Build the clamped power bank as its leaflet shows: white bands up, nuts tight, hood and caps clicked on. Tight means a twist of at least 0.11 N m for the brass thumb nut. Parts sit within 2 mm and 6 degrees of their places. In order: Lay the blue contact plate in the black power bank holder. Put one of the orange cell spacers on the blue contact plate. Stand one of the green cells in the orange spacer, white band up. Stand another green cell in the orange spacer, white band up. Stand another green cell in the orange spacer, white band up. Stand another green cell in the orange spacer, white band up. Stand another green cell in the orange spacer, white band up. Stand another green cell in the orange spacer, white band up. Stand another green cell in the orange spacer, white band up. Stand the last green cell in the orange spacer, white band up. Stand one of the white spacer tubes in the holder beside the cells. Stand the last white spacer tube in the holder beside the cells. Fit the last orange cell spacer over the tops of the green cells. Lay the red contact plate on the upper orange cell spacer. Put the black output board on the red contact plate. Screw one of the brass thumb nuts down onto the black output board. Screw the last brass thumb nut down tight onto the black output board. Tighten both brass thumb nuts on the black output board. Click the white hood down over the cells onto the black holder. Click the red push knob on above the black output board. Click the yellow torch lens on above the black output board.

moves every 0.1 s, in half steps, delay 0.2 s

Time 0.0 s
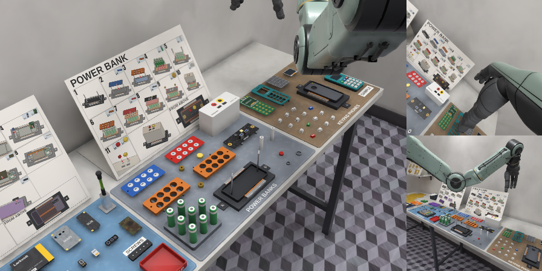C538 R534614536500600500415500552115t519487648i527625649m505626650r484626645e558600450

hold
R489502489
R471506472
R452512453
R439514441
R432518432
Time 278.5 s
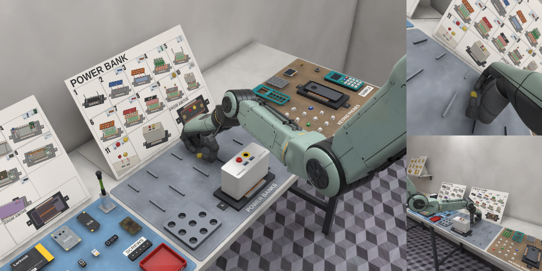C538 R493703485500600500426500567009t523536629i523576631m508552589r486548580e559628395

Rt500501500i501495500
Rt499502500i500495500
Rt500503500i500495500
Rt500499500i500499500
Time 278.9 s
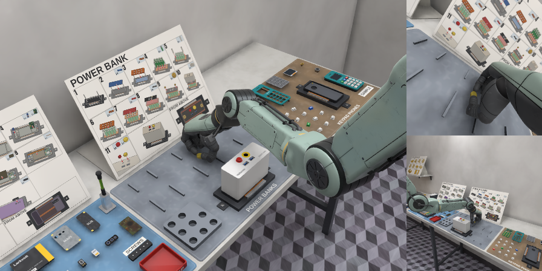C538 R493703485500600500426500567004t522538629i524571631m508552589r486548580e559628395

Rt501502498i501497498m500500499r500501499
Rt501505497i501494496m500500496r500500496
Rt501508496i501493496
Rm500500496r500500496
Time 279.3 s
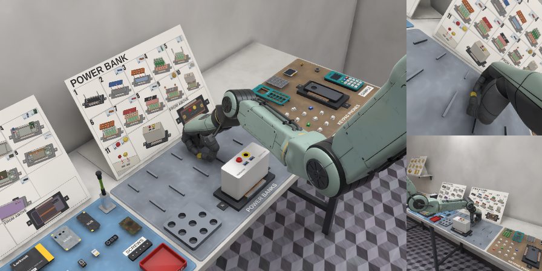C538 R493703485500600500426500567004t523537629i525569630m508552588r486549578e559628395

R500492500t500510496i501492496m500500496r500500497
R502480500m500500496r500500497
R508464494m500500496r500501497
R517452487m500500496r500501497
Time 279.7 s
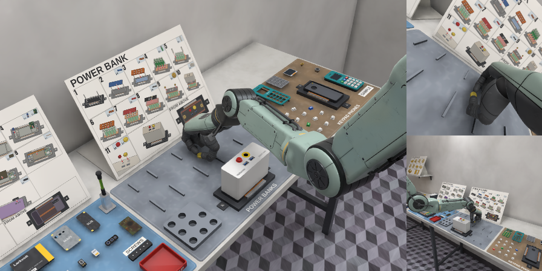C538 R493701485500600500426500567004t522538629i524570631m508552582r486548574e560628395

R534446472
R550446459t501509496m500500497r500501497
R559444449
R563442447m500501498r500501498
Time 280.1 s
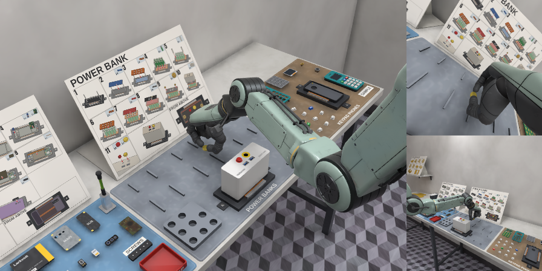C538 R500690480500600500426499567004t522538629i524570631m508552578r486550570e566633386

R565442445r500501498
R565442445
R561448449
R555456455
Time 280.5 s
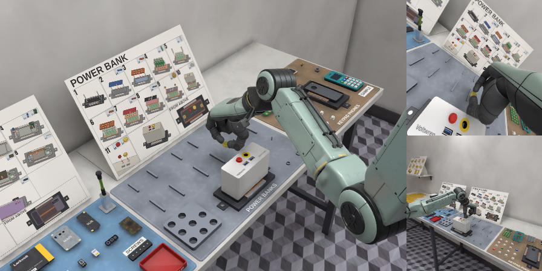C538 R515677468499600501426499567005t522538629i524570631m508553576r486551568e574636373

R538480468
R521504483
R508510494
R502506498
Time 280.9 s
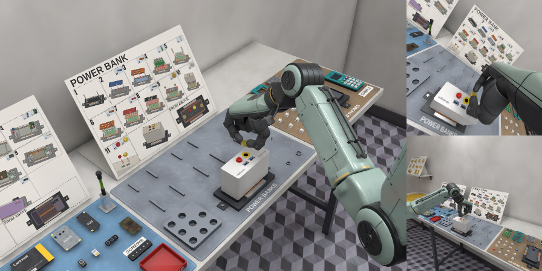C538 R523672460499600500426499567005t522538629i524570631m508553576r486551567e577637366

hold
hold
R500512500
R498524500500498500500
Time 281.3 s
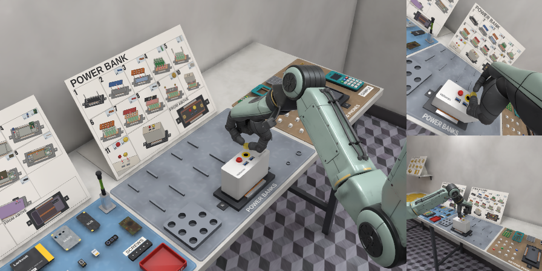C538 R524672460500600500426500567005t522538629i524570631m508553576r486551567e577637365

R498526500
R498522502
R500514500
R500510500
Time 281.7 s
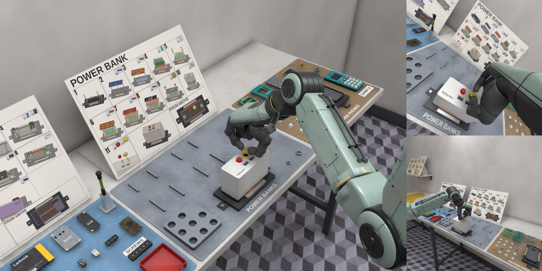C538 R523678460500600499425500566005t522538629i524570631m508553576r486551567e578637365

R500508500
R500508500
R500512500
R500514500
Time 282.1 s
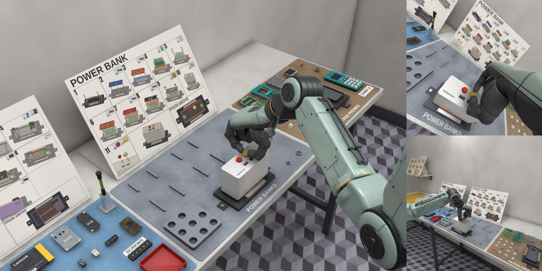C538 R523679460500600500425500566005t522538629i524570631m508553576r486551567e578637364

R500514498
hold
R500506500
R500502500
R500496500
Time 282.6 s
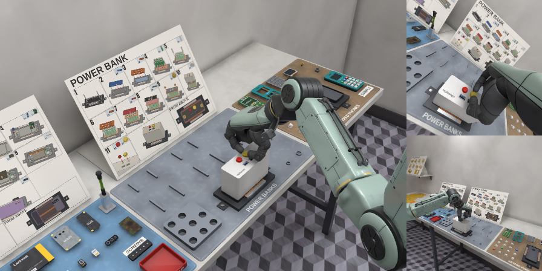C538 R523680460499600500425500566005t522538628i524570630m508553576r486551567e578638364

R500492498
R500492500
R500492500
hold
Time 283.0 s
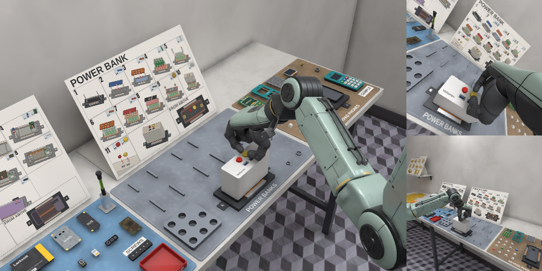C538 R523679460500600499425500566004t522538629i524570631m508553576r486551567e578638364

hold
R500498500t501507497i501494497r500501500
R500500500t500502499i500498499r500501500
Rt500499500i500501500r500499500
Rr500499500
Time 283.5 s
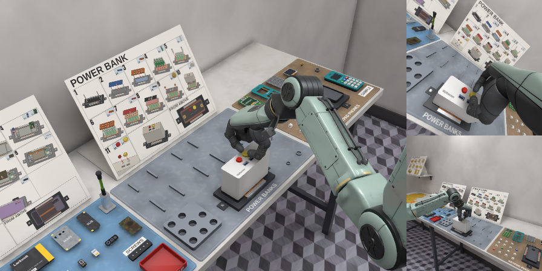C538 R523679460500600500425500566005t522538629i524570631m508553576r486552567e578638364

Rt500498500i500502500
R500496500t500499500m500500502r500500502
R500482498t500497500i499505500m500499507r500499506
R502466498t500494500i499508499m500500507r500499506
R506448494t500492500i499510499m500500507r500499507
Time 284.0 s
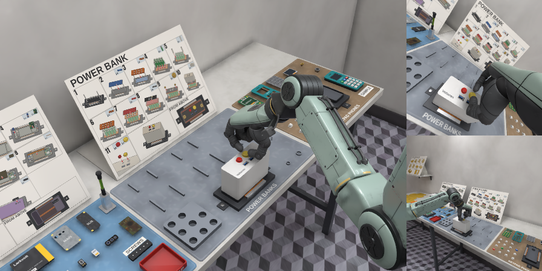C538 R523677460500600500425500566007t522536629i524572631m508553579r486550570e578638365

R513434487t500490500i499511499m500500507r500499506
R526432469t499490502i498511500r500499505
R536438456t497489508i498511505r500499503
R536450458t496490513i497509510
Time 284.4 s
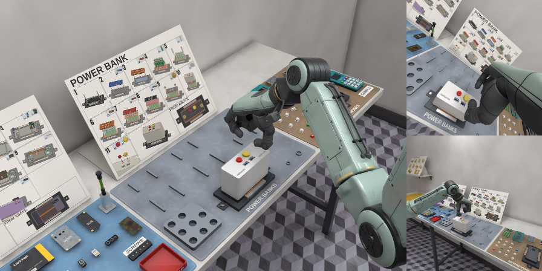C538 R527664457499600500425499566025t522525629i522586630m508552588r486549578e578638364

R528466469t498494508r500500501
R513484485t498499502i499503504
R504496496
Rt499501499
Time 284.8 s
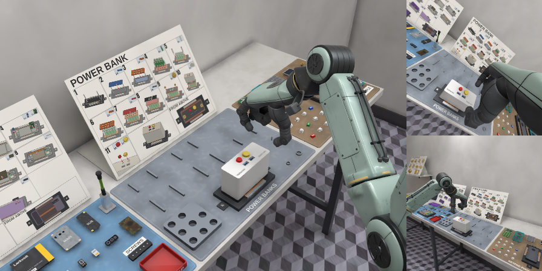C538 R533655450499600500425499566039t518516640i520595640m508552589r486548579e580638360

Rt502500499
hold
hold
hold
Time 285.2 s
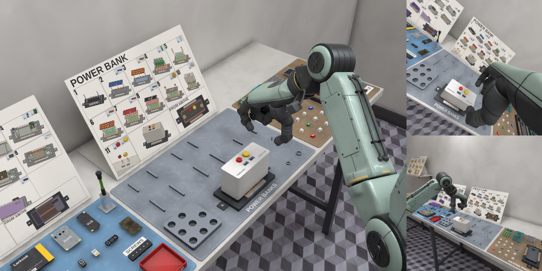C538 R533655450500600500425500566038t519517639i520596640m508552589r486548580e579638360

hold
hold
hold
hold
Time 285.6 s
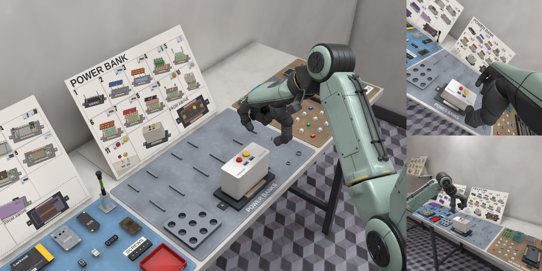C538 R533655450500600500425500566038t520517638i520596640m508552589r486548580e579638360

hold
hold
hold
hold
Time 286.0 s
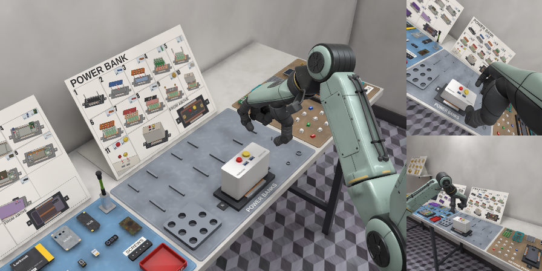C538 R533655450500600500425500566038t520517638i520596640m508552589r486548580e579638360

done
